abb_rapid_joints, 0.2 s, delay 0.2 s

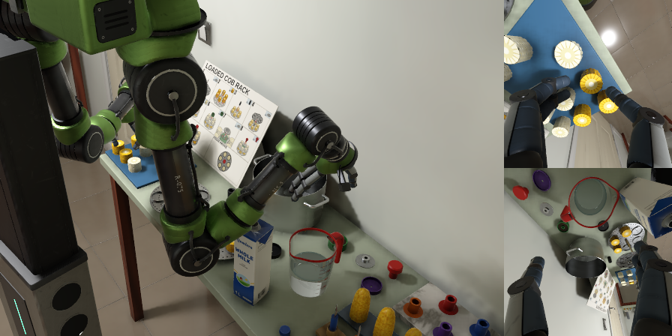R joints 27 -1 138 13 -94 -163, 445 -320 1167, 18 29 -94, -86 50 -1, 126, tips 0 -75 145, 12 74 147, -12 74 147. L joints 26 6 92 -40 -104 -86, 419 460 945, 0 -1 -100, -61 79 0, 52, tips 0 35 145, 12 -34 146, -12 -34 147. Torso joints 785. Base. Camera -398 -859 1902, 61 55 -57, 69 -72 3
T_ROB_R: MoveAbsJ [26.5,-1.0,138.2,12.9,-93.9,-162.9], vmax, fine, tool0;
T_ROB_R: g_MoveTo 126.1;
T_ROB_R: Set_thumb [0.0,-75.4,145.3];
T_ROB_R: Set_index [11.5,73.7,146.7];
T_ROB_R: Set_middle [-11.5,73.7,146.7];
T_ROB_L: MoveAbsJ [25.9,6.3,91.8,-40.1,-103.9,-86.4], vmax, fine, tool0;
T_ROB_L: g_MoveTo 51.9;
T_ROB_L: Set_thumb [0.0,35.1,145.1];
T_ROB_L: Set_index [11.5,-33.9,146.2];
T_ROB_L: Set_middle [-11.5,-33.8,146.6];
Set_torso [784.5];
Set_base [0.0,0.0,0.0];

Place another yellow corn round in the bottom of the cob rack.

T_ROB_R: Set_thumb [0.0,-75.9,145.6];
T_ROB_R: Set_index [11.5,73.6,146.8];
T_ROB_R: Set_middle [-11.5,73.6,146.8];
T_ROB_L: MoveAbsJ [27.1,7.1,90.6,-40.4,-103.5,-85.6], vmax, fine, tool0;
T_ROB_L: g_MoveTo 52.5;
T_ROB_L: Set_thumb [0.0,35.4,145.1];
T_ROB_L: Set_index [11.5,-34.3,146.2];
T_ROB_L: Set_middle [-11.5,-34.3,146.6];
Set_base [0.0,0.1,0.0];
